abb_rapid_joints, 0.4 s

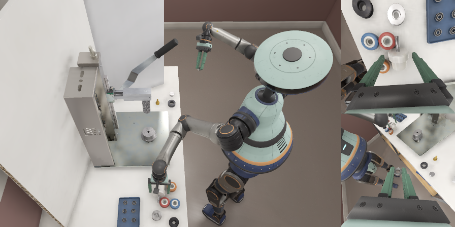R joints 74 27 -52 58 -67 106 -50, 490 -112 1137, -37 67 -64, 91 13 -39, 20. L joints 58 -6 96 115 120 89 20, 204 516 902, -7 9 -99, 77 64 0, 80. Torso joints 444. Camera -199 903 2372, 39 -43 -81, -73 -68 2
T_ROB_R: MoveAbsJ [74.2,27.2,-52.2,58.5,-66.8,105.9,-50.4], vmax, fine, tool0;
T_ROB_R: g_MoveTo 20.2;
T_ROB_L: MoveAbsJ [58.0,-5.9,96.0,115.1,120.5,89.2,20.2], vmax, fine, tool0;
T_ROB_L: g_MoveTo 80.0;
Set_torso [444.0];

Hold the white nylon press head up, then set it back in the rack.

T_ROB_R: g_MoveTo 0.0;
T_ROB_L: MoveAbsJ [56.0,-5.9,98.7,112.3,123.5,86.1,21.2], vmax, fine, tool0;
